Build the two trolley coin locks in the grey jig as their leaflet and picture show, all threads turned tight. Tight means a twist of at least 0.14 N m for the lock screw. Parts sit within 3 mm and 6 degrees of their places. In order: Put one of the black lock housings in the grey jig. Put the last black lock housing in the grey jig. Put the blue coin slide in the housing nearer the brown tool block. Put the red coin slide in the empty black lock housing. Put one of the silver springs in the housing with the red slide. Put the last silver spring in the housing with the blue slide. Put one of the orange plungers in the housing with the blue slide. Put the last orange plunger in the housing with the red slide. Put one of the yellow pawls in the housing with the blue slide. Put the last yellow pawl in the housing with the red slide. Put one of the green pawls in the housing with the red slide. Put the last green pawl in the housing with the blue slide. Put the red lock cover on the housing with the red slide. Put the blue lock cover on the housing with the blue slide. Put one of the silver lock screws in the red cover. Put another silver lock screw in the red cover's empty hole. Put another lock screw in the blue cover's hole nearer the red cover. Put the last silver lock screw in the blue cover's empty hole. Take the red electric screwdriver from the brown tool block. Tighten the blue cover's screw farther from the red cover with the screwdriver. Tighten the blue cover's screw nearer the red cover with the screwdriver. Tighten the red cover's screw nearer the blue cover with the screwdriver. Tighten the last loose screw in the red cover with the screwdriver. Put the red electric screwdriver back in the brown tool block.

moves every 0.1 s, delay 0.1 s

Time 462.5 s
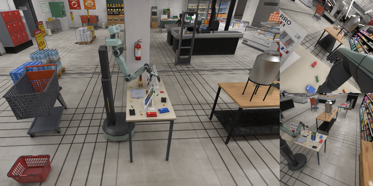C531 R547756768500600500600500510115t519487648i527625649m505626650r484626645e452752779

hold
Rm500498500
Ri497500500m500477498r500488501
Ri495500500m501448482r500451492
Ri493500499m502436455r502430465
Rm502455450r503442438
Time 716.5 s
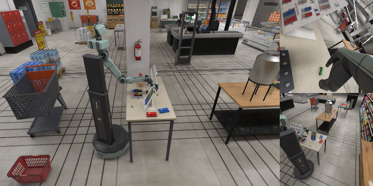C531 R552792757515597479580501560033t519520649i520592650m508552590r487549580e438731731

R519512500498493497500
R511514500498495497500
R504514500499497498500
R500511500500498499500
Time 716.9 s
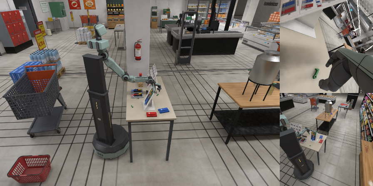C531 R561797757520595477573501568033t519520649i520592650m508552590r487549580e447724732

R499507500
hold
hold
hold
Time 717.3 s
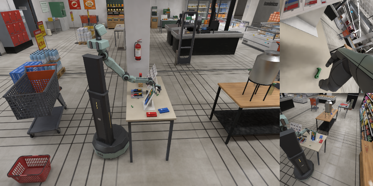C531 R561800757522595478572500570033t519520649i520592650m508552590r487549580e448723732

hold
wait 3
R498495501499502499500
R495489501498504498500
R487488502496505497500
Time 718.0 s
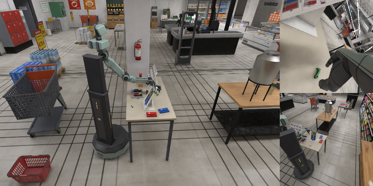C531 R561799757522595477573500568033t519520649i520592650m508552590r487549580e447724732

R479489503494507496500
R470493504493509495500
R463496504492511494500
R458500504490513494500
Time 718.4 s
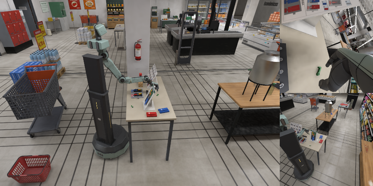C531 R548794758525590464582500557033t519520649i520592650m508552590r487549580e429735734

R456501505489513494500
R455502505489513495500
R455502505488513495500
R456502505488513496500
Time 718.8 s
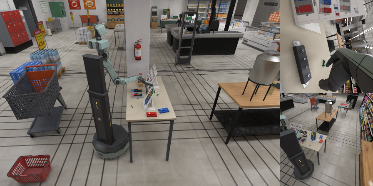C531 R531794759524582448591500542033t519520649i520592650m508552590r487549580e416740735

R457502505488513497500
R460502505488513497500
R463501504489512498500
R466502504490511499500
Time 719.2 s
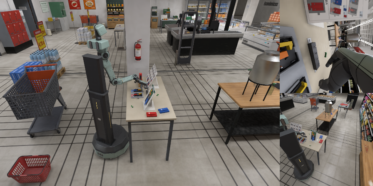C531 R511794760517569430597499522033t519520649i520592650m508552590r487549580e405742737

R469503503491509499500
R474502503492508500500
R478503502493507501500
R484506502494506500500
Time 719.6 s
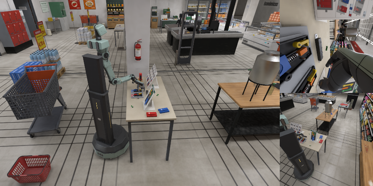C531 R499794761509561421599499511033t519520649i520592650m508552590r487549580e404742740

R489509501496505500500
R495509501498503501500
R499508501
hold
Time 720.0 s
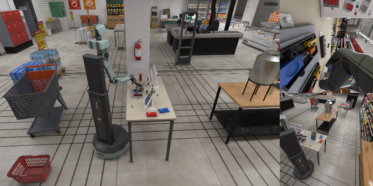C531 R496798761505558418600500506033t519520649i520592650m508552590r487549580e405742742

hold
R499500500
hold
R500500500
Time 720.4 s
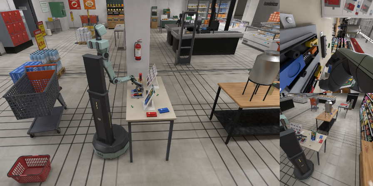C531 R495798761505558418600500506033t519520649i520592650m508552590r487549580e405741743

hold
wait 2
R500504500
R499509500
R500511501
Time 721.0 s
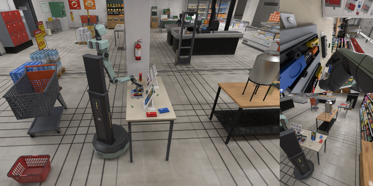C531 R495800761505558418600500506033t519520649i520592650m508552590r487549580e405741743

R500510501
R500507500
R500505500
hold
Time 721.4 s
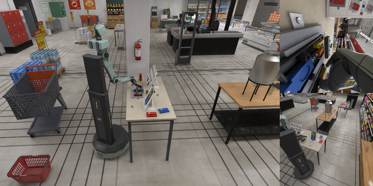C531 R495804761505557418600500506033t519520649i520592650m508552590r487549580e406741744

hold
Rt500503500i500499500
Rt500506500i500495500
hold
Rt500505500i500495500
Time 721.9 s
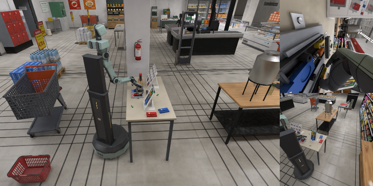C531 R495804761505558418600500506029t519523649i520591650m508552590r487549580e406741744

Rt500504500i500495500
Rt500499500
Ri500495500
Rt500504499i500497499
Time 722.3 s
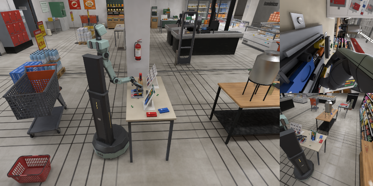C531 R495804761505558418600500506023t519526649i520586650m508552589r487549580e406741744

Rt501508499i501494499m500500497r500500497
Rt500506499i500498499m500500496r500500496
Ri500497499
Ri500496499m500500496r500500497
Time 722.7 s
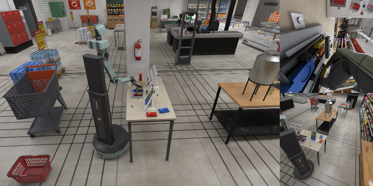C531 R495804761505558418600500506022t519527649i520584650m508552587r487549577e406741744

Rm500500496r500500497
Rt501506499i501495499m500500496r500500497
Ri501494499m500500497r500501497
Rt501507499i501493499m500500497r500501497
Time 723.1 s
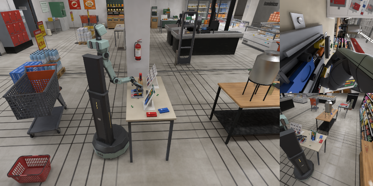C531 R495804761505558418600500506022t519527648i520585649m508552582r487549573e406741744

Rm500500497r500501497
Rm500501497r500501497
Rr500501498
R500498500
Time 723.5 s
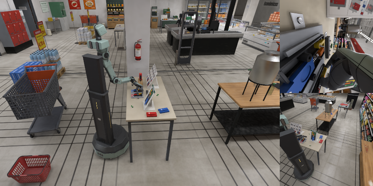C531 R495804761505558418600500506022t519527649i520584649m508552578r486550569e406741744

R500497500m500501498r500501499
R500496500
R500496500
R500495500
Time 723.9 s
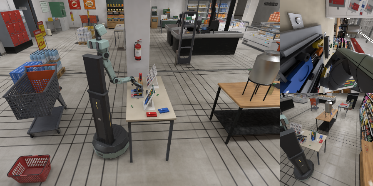C531 R495803761505558418600500506022t519527649i520584649m508554576r486551568e406741744

R500494500
R500493500
R500494500499501500500
R500494500
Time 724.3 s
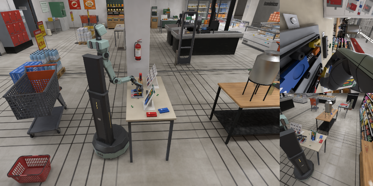C531 R495800761505558418600500506022t519527649i520584649m508554576r486551568e405741743

hold
hold
hold
hold
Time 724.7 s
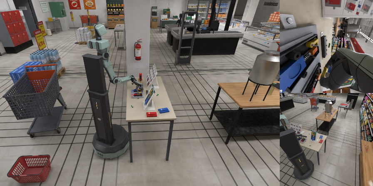C531 R495799761504557418600500505022t519527649i520584649m508554576r486551568e406741743

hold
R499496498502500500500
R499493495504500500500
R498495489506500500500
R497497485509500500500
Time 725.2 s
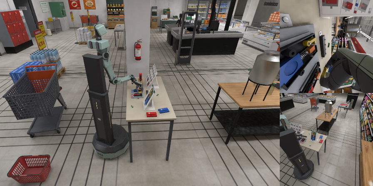C531 R495797759504562421600500505022t519527649i520584649m508554576r486551568e403742740

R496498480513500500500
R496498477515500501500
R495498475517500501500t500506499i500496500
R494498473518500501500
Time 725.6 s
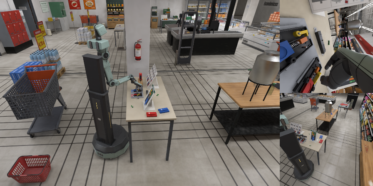C531 R493797751503576435600501505013t520534648i521578649m508554576r486551568e396744731

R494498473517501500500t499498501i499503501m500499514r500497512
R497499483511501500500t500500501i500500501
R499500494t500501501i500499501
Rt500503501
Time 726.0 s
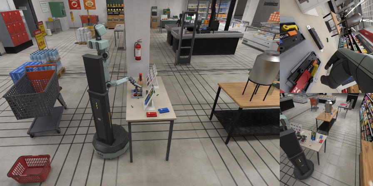C531 R492797743502588452600500505012t520535648i520579650m508552588r487548578e386745722

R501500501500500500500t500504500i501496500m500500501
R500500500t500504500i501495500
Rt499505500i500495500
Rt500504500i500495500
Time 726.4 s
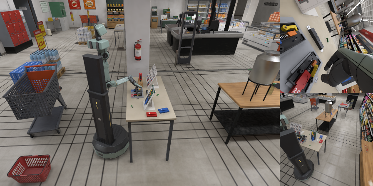C531 R492797743502588452600500505003t520540649i521573650m508553590r486548580e386745722

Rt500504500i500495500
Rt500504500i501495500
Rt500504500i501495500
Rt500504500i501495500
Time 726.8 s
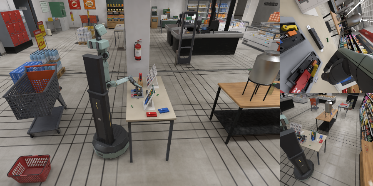C531 R492797743502588452600500505000t520545649i522567650m508553590r486548580e386745722

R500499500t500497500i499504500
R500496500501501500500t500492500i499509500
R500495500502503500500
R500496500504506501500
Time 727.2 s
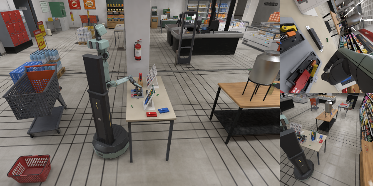C531 R491796743501588453600500503002t520541649i521571650m508553590r486548580e386745722

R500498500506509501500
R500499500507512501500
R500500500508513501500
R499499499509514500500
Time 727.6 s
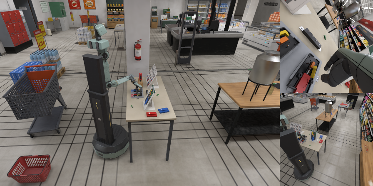C531 R491795743494592462599502488006t520538649i521574650m508553590r486548580e388745723

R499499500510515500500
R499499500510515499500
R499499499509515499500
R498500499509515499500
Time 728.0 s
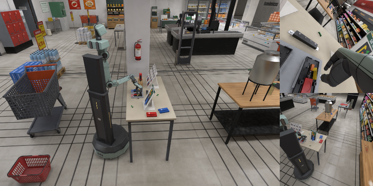C531 R490795744488597479594505467006t520538649i521574650m508553590r486548580e390745724

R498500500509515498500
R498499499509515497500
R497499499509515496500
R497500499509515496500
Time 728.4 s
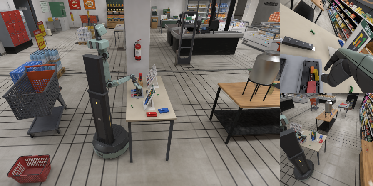C531 R490795744488599496584508447006t520538649i521574650m508553590r486548580e391745724

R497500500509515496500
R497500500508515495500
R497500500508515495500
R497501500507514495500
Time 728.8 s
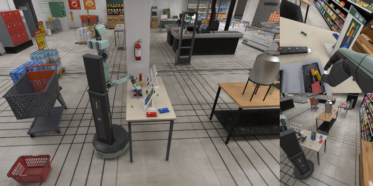C531 R489795745496599511570511430006t520538649i521574650m508553590r486548580e388745723

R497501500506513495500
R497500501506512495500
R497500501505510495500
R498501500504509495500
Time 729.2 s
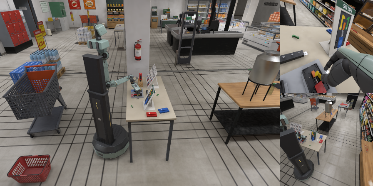C531 R488795746507598521556513418006t520538649i521574650m508553590r486548580e385745722

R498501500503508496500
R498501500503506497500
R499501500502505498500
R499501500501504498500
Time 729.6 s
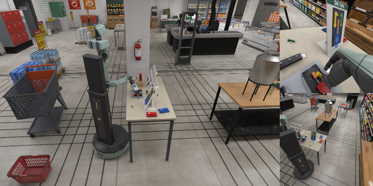C531 R487796746516596525547515413006t520538649i521574650m508553590r486548580e382745720

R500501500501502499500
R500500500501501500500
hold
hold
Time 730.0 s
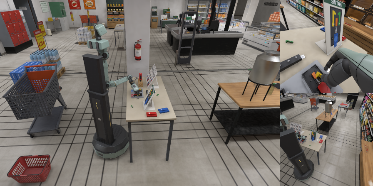C531 R487796746517595525545515412006t520538649i521574650m508553590r486548580e382745720

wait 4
R500503501500500499500
R500506502
R501508502
R502508502
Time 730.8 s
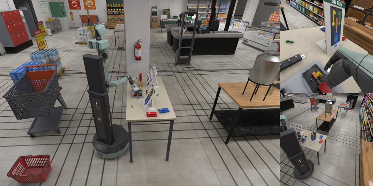C531 R487797746518595525545515412006t520538649i521574650m508553590r486548580e382745720

R501507502
R501506502
R501505501
R501505501
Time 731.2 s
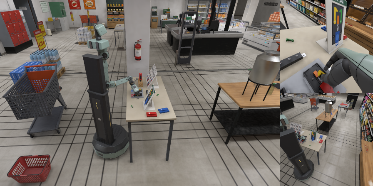C531 R488800747518595525545515412006t520538649i521574650m508553590r486548580e383745720

hold
R500502501
Rt500502500i500497500
Rt500505500i500494500
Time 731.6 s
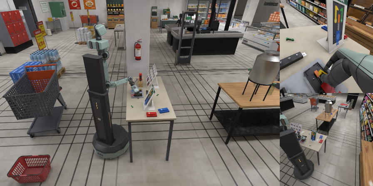C531 R488802748518595525545515412006t520538649i521574650m508553590r486548580e383745721

Rt500505500
Rt500505500i501493500
Rt500504500i501494500
Rt500504500i501494500
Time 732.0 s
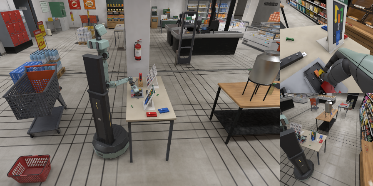C531 R488802747518595525545515412000t520543649i522568651m508553590r486548580e383745721

Rt500502499
Rt500505498i501493497m500500497r500500498
Rt500506498m500499496r500500496
Rt500509498i501494498
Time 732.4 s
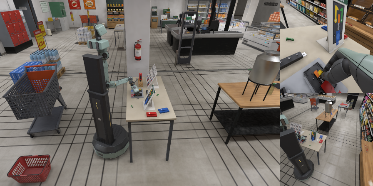C531 R488802747518595525545515412000t520545648i523561650m508553588r486548578e383745721

Rt501510498m500500496r500500496
Rm500500496r500500497
Rt500508498m500500496r500500497
Rm500500496r500501497
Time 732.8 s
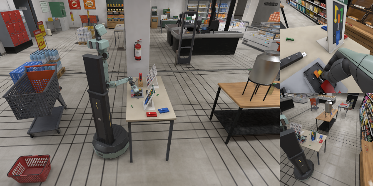C531 R488802747518595525545515412000t520546649i523559649m508552584r487549574e383745721

hold
Rm500501497r500501498
R500500500
R500498499t500506498i500498499r500501499
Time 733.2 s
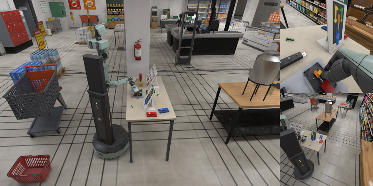C531 R488802747518595525545515412000t520546649i523559649m508553579r486550571e383745720

R500497499t500502499i500500501m500500501r500500501
R499496499t500498500i499504501m500499503r500499503
R499494498t501496500i499508501m500499507r500498506
R498493498t501493500i499510501m500500507r500499506
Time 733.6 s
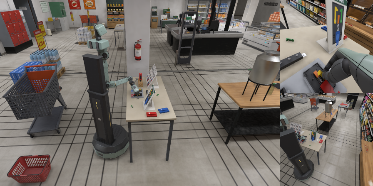C531 R488800747518595525545515412000t519546649i523560650m508553580r487550571e382745720

R498493498t501491500i499511500m500500507r500500505
R499493498t500490500i499510500r500500503
R500495499t500494500r500500502
R500497499t500498500m500500501
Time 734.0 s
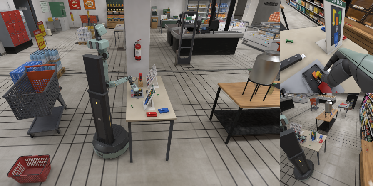C531 R487797746518595525545515412009t520535649i521574650m508552589r487548578e382745720

R500498500t500502500r500500501
hold
hold
Rt500501500
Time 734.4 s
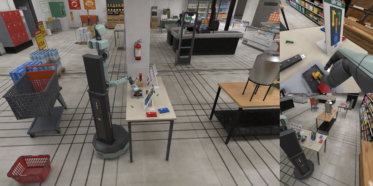C531 R487796746518595525545515412008t520536649i521575650m508552589r487548580e382745720

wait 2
R500496500
R500493500
R503495503499497502500
R506499507498493505500
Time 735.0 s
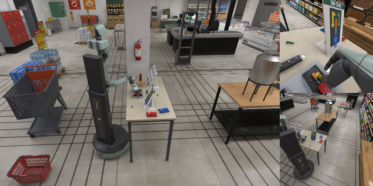C531 R487795746518595525545515412008t520536649i521575650m508552589r487548580e382745720

R508500509497492506500
R509500509497492505500
R508500508497492505500
R506501507498493505500
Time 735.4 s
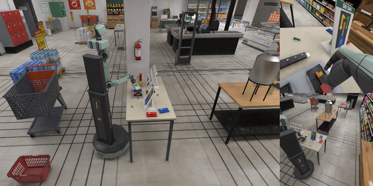C531 R490795750507597523554515418008t520536649i521575650m508552589r487548580e388745723

R504500505499496503500
hold
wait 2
Rt499499500i499503500
Rt499489502i498515502
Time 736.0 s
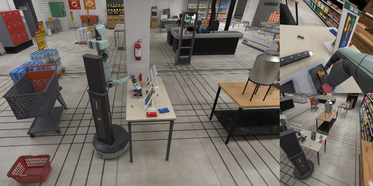C531 R492795751502598521558516420008t520536649i521575650m508552589r487548580e392745725

Rt499471502i498528502
Rt501460500i499540499
Rt501467498i500530497
Rt501477496i501520496
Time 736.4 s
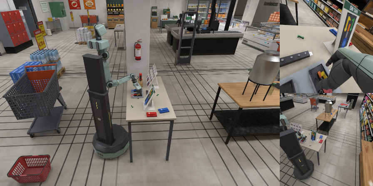C531 R492795751502598521558516420050t519510651i519605652m508552589r487548580e392745725

hold
hold
hold
Rt500508501i500497501
